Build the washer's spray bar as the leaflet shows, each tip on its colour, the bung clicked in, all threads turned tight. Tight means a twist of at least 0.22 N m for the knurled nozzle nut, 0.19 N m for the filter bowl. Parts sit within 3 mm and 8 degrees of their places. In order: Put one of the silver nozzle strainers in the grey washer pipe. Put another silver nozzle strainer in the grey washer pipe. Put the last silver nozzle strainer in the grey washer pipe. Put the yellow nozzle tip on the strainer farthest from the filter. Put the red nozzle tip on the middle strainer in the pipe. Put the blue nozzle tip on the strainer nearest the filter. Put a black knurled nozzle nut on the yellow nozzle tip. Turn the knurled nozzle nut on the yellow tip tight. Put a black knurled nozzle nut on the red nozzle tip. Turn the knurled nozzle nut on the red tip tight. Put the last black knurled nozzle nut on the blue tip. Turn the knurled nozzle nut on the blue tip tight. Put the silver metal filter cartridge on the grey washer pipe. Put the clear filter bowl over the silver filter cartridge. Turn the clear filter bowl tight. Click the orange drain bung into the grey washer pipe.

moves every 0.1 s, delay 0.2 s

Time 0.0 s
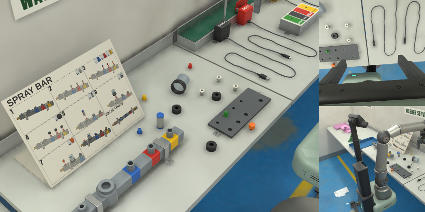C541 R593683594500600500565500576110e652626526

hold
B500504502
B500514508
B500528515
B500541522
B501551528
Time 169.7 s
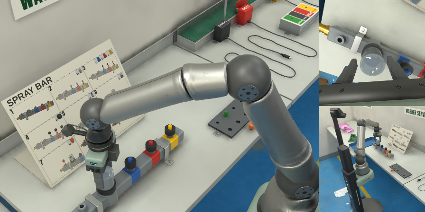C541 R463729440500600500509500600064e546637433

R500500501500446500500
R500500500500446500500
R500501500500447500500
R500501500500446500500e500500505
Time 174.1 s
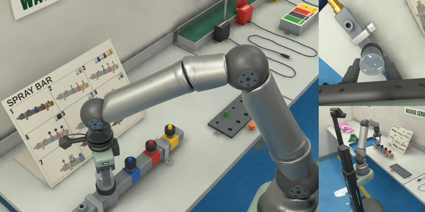C541 R463730441500600500481500598049e547637442

R499500499500554500500
R499500499500554500500
R499500499500554500500
R499500499500554500500
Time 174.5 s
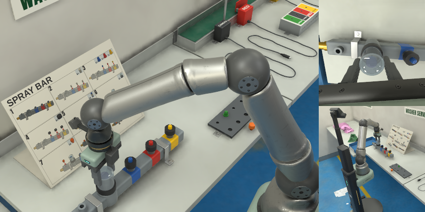C541 R463730441500600500560500580049e547637438

R499500499500554500500
R499500499500554500500
R500500499500553500500
R500500499500554500500
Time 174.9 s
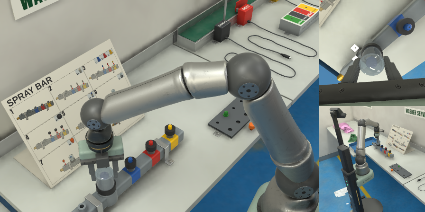C541 R463730441500600500598500519049e546637434

R500500499500554500500
R500500499500554500500
R500500499500554500500
R500500499500553500500
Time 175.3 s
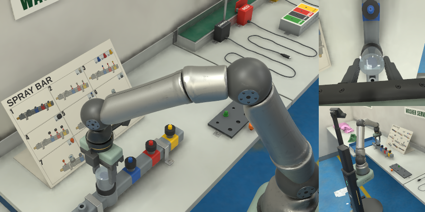C541 R463730441500600500573500432049e546637430

R500500499500543500500
R500500499500529500500
R500500499500521500500
R500500499500519500500e498502488
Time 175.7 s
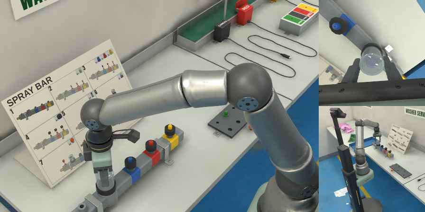C541 R463730441500600500511500401049e546638426

R500501500500518500500e495507472
R500501499500517500500e494512461
R500500499500511500500
Re498504490
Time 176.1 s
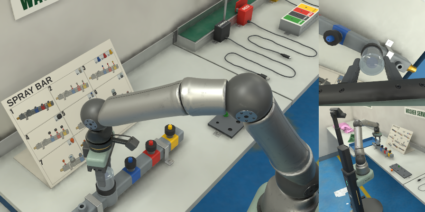C541 R463730441500600500482500402049e545639419

hold
hold
R500500499500499500515
hold
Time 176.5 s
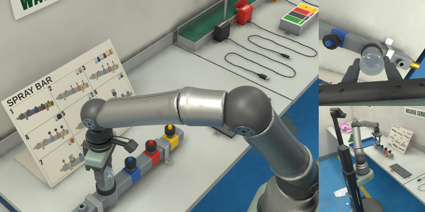C541 R463730441500600500475500403049e544642412

hold
R500500501
R500500501500496500500
R500500500500478500500
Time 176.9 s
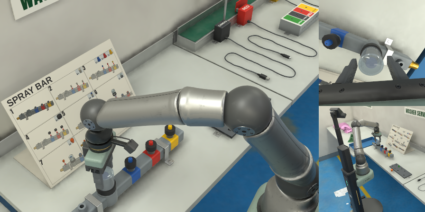C541 R463730440500600500476500403064e544642412

R500500500500458500500
R500500501500449500500
R500500500500447500500
R500500500500447500500
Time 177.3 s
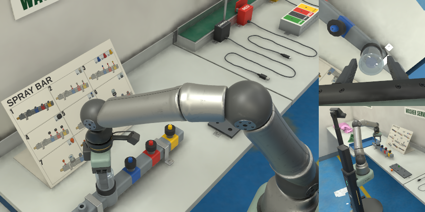C541 R463730441500600500520500402064e544641415

R500500500500448500500
R500500500500448500500
R500500500500447500500
R500500500500447500500
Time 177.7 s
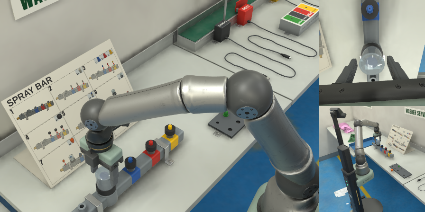C541 R463730441500600500585501447064e545639421

R500500500500448500500
R500500500500448500500
R500500500500448500500
R500500500500448500500
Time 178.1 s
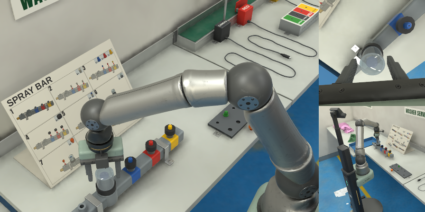C541 R463730440499600500599501516064e546638427

R500500500500447500500
R500500500500447500500
R500499500500448499500e500500505
R500500500500448499500
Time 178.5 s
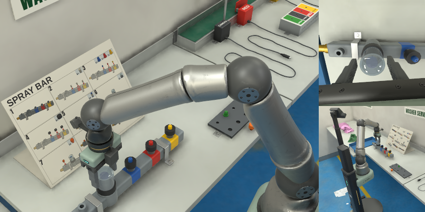C541 R463730440500600500547500588064e546637431

R500501500500448500500
R500500500500448500500
R500499500500447500500
R500500500500447500500
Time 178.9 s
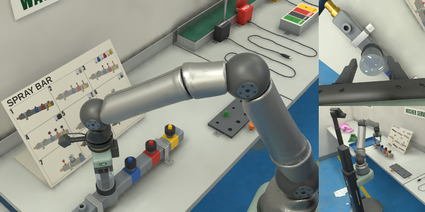C541 R463730441500600500469500595064e546637435

R500500500500448500500
R500500500500448500500
R500500500500448500500
R500500500500448500500
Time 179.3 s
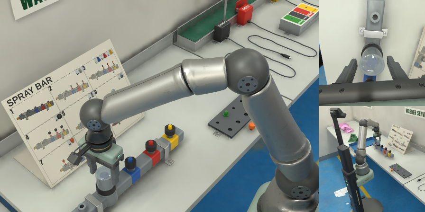C541 R463730440500600500414500552064e546637439

R500500500500447500500
R500500500500447500500
R500500500500448500500
R500500500500448500500e500500506
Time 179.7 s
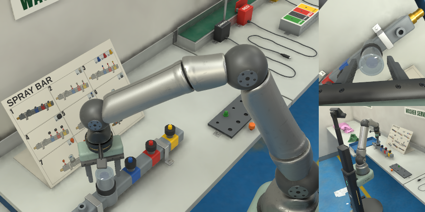C541 R463730441500600501407500463064e546637443

R500500500500447500500
R500500499500447500500
R500500500500452500500
R500500500500470500500
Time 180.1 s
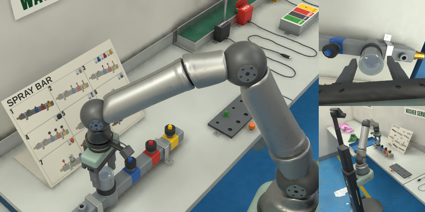C541 R463730440500600501453501411064e547637446

hold
hold
hold
R500500500500500500478
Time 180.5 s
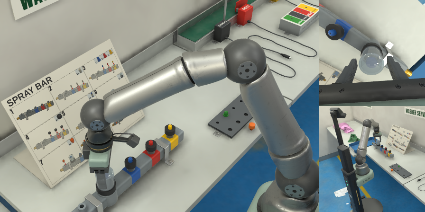C541 R463730441499600501499501400064e547638449

hold
hold
hold
R500500499499513500500
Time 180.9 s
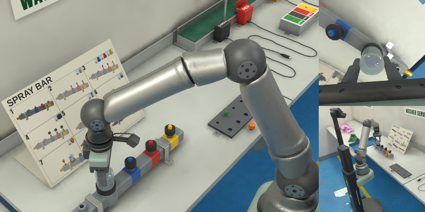C541 R463730441499600501499501400049e547638449

R500500499499534500500
R501500499499548500500
R500500499499553500500
R500500499499554500500
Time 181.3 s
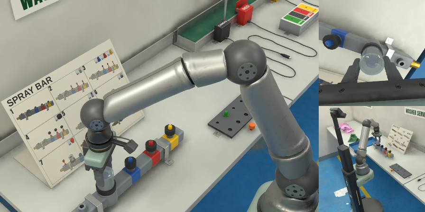C541 R463730441500600501465501406049e547638448

R500500499499554500500
R500500499499553500500
R500500498500553500500
R500500498500553500500
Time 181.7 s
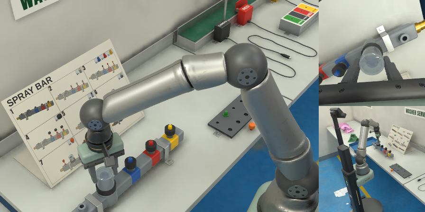C541 R463730441501600501407501463049e546637444

R500500498500553501500e500500488
R500500498500553501500
R499500498500554500500
R499500499500554500500
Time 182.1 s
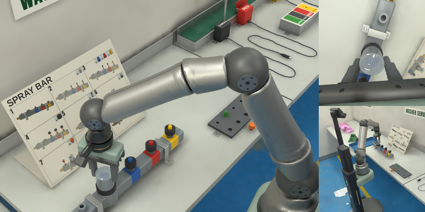C541 R463730441501600500409501542049e546637440

R499500499500553501500
R499500499500553501500
R499500499500553500500
R499500499500553500500
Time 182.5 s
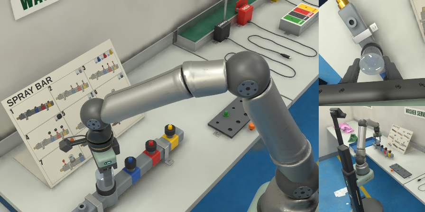C541 R463730441501600499470501595049e546637436

R499500499501553500500
R499500499501553500500
R499500499500554500500e499501487
R499500500500554500500
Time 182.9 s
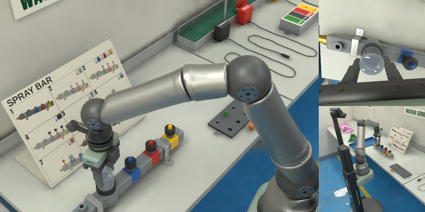C541 R463730441500600499549501587049e546637432

R499500500501553500500
R499500500501553500500
R499500500500553500500
R499500500500553500500
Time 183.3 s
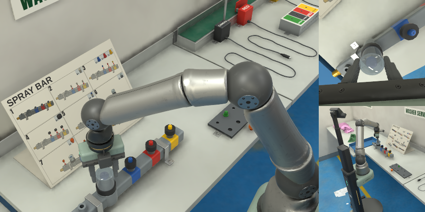C541 R463730441499600499594501533049e546638427

R500500500500553500500
R500500500500554500500
R500500500500554500500
R500500500500548500500
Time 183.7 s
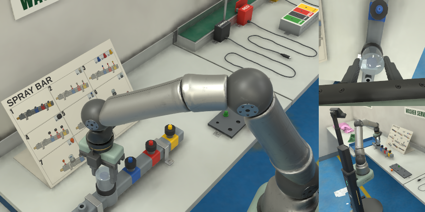C541 R463730441499600500583501445049e546638423

R501500500500539500500e497504487
R501500500500530500500
R500500499500520500500
R501500500500511500500
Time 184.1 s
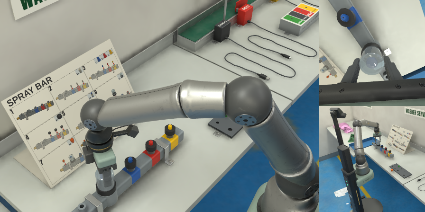C541 R463730441500600500539500408050e545640418

hold
R501501500500503500500
R501501500500502500504
hold
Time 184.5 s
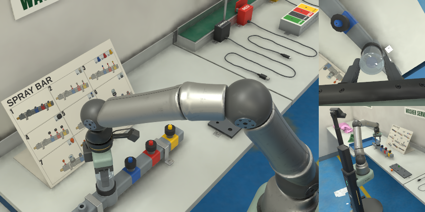C541 R462730441499600500522500403049e544640416

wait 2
R501501499500510499500
R501501499500517499500
R500501499500513500500
R500500499500507500500
